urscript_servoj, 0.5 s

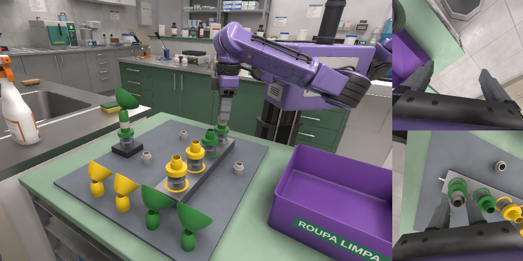R joints 83 -24 -113 139 131 -137 36, 235 -454 137, 0 -1 -100, 99 -16 0, 34. L joints 152 13 56 91 1 -100 86, 423 18 283, 0 0 -100, 0 100 0, 94. Torso joints 732. Base. Camera 810 -666 371, -88 19 -44, 20 98 4
servoj([1.4554, -0.4159, -1.9720, 2.4240, 2.2797, -2.3962, 0.6225]) # right
rq_move(163) # right
servoj([2.6517, 0.2199, 0.9857, 1.5868, 0.0149, -1.7533, 1.5069]) # left
rq_move(0) # left
set_torso([0.732])
set_base([0.000, 0.000, 0.0000])

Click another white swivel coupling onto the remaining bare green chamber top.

servoj([1.5061, -0.2864, -2.0143, 2.3630, 2.2550, -2.4556, 0.5759]) # right
servoj([2.6499, 0.2185, 0.9857, 1.5894, 0.0115, -1.7482, 1.5066]) # left
set_torso([0.733])
set_base([0.000, 0.000, -0.0002])
